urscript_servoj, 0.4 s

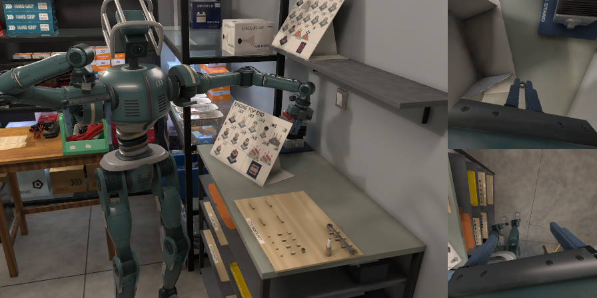R joints 135 63 -102 108 -60 111 -131, 359 -298 418, 0 0 -100, 0 -100 0, 110. L joints 72 91 -76 66 97 -97 129, 299 653 177, -13 -16 -98, 42 89 -20, 12. Torso joints 486. Base. Camera 1545 -640 842, -75 53 -40, 58 82 1
servoj([2.3627, 1.0973, -1.7729, 1.8922, -1.0558, 1.9314, -2.2873]) # right
rq_move(0) # right
servoj([1.2530, 1.5894, -1.3343, 1.1451, 1.7007, -1.6869, 2.2527]) # left
rq_move(226) # left
set_torso([0.486])
set_base([0.000, 0.000, 0.0000])

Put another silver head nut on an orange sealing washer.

servoj([2.3610, 1.0981, -1.7738, 1.8947, -1.0578, 1.9290, -2.2871]) # right
servoj([1.3170, 1.8931, -1.4450, 1.3035, 1.7357, -1.6705, 2.4217]) # left
rq_move(233) # left
set_torso([0.487])
